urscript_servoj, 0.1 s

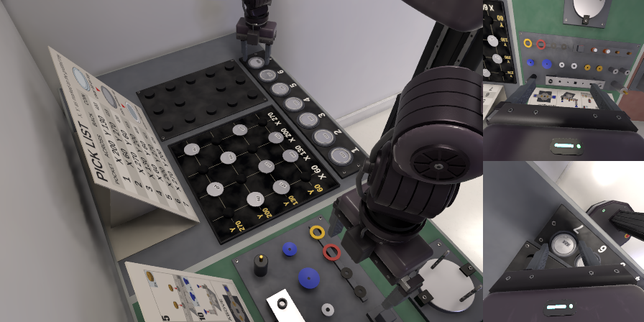R joints 47 91 -116 108 -22 -16 51, 175 -442 31, 0 0 -100, -71 71 0, 60. L joints 101 62 -117 113 -72 -1 139, 417 285 237, 0 0 -100, 0 100 0, 110. Torso joints 945. Base. Camera 658 396 742, -28 -55 -79, -88 47 -2
servoj([0.8216, 1.5946, -2.0173, 1.8866, -0.3921, -0.2779, 0.8898]) # right
rq_move(116) # right
servoj([1.7703, 1.0837, -2.0392, 1.9703, -1.2649, -0.0253, 2.4320]) # left
rq_move(0) # left
set_torso([0.945])
set_base([0.000, 0.000, 0.0000])

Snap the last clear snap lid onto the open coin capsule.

servoj([0.8411, 1.6703, -1.9884, 1.9508, -0.4386, -0.2688, 0.8990]) # right
servoj([1.7707, 1.0851, -2.0393, 1.9719, -1.2652, -0.0258, 2.4320]) # left
set_base([0.000, 0.000, -0.0001])
